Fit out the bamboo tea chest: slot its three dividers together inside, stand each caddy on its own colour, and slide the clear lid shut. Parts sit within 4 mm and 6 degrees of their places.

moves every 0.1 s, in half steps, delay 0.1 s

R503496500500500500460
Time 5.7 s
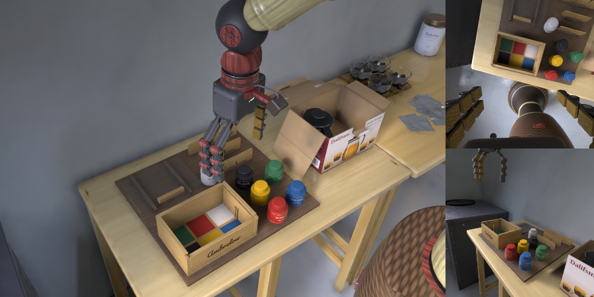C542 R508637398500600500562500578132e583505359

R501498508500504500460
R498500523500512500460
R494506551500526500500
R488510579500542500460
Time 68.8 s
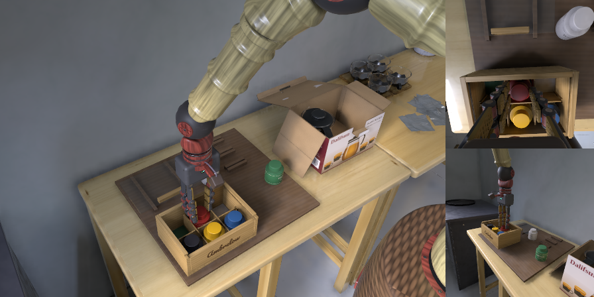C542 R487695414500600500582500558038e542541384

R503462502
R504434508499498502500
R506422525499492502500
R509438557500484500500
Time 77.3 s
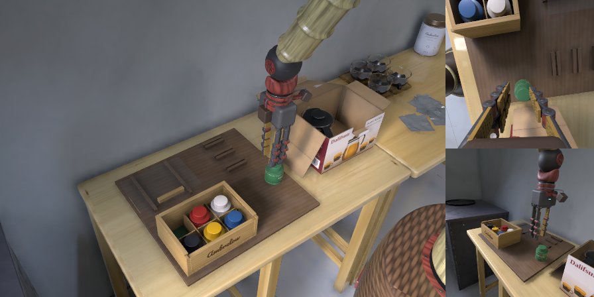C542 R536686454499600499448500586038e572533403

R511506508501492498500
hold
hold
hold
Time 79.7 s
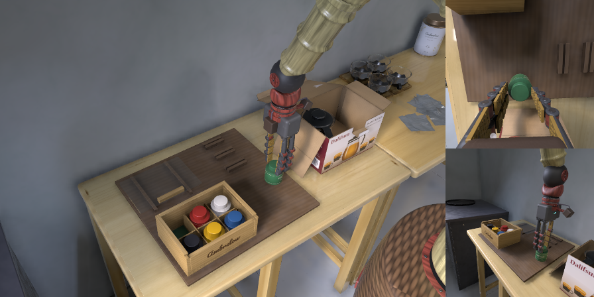C542 R539697458500600500442500582046e571540410

hold
hold
hold
hold
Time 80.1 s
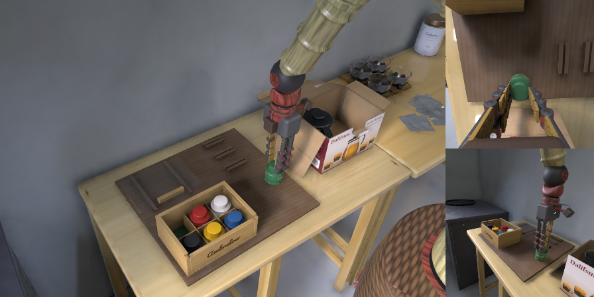C542 R539697458500600500442500582034e571540410

hold
R501488498502498501495
R501474498502494501500
R498446496500488500500
R493418492500480500500
R477402480500474500500
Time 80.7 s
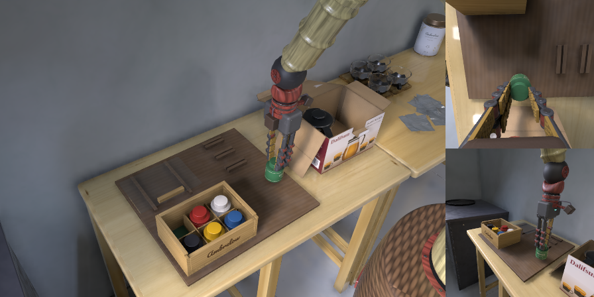C542 R539693458499600500439500579034e572537407

R458406463500468500500
R437428445498466499500
R421456433498468499500
R413480427498472499500
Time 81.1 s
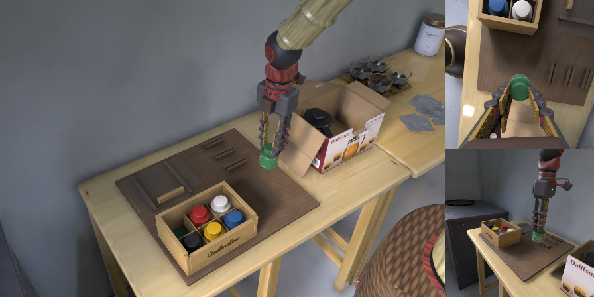C542 R532675452499600501424499565034e573526397

R411492425499476502500
R412498424499476502500
R412498424499476502500
R411498425499476502500
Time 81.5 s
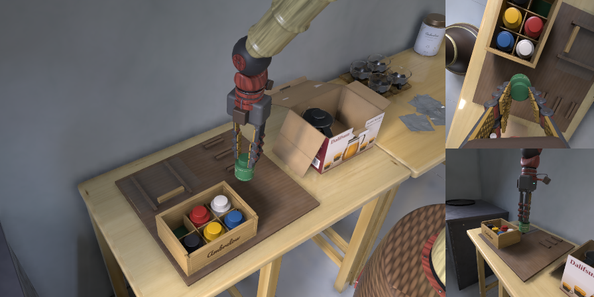C542 R514673437500600500414500550034e565526389

R411498425499476502500
R414500425499476502500
R411500425500476503500
R414498428499478502500
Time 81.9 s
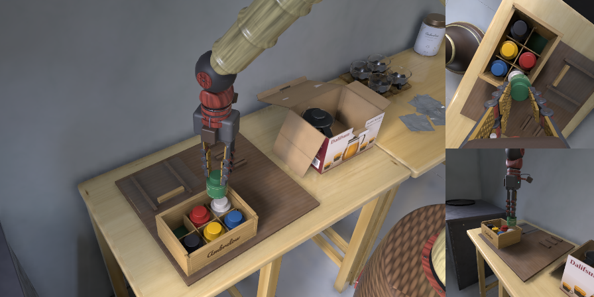C542 R496673422501600501406500535034e556528382

R416500429499478502500
R429498441499482502500
R450498457499486502500
R474496475498492503500
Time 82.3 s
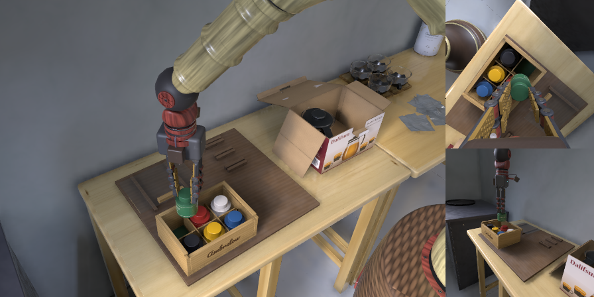C542 R479674408501600501402501521034e547531375

hold
hold
hold
hold
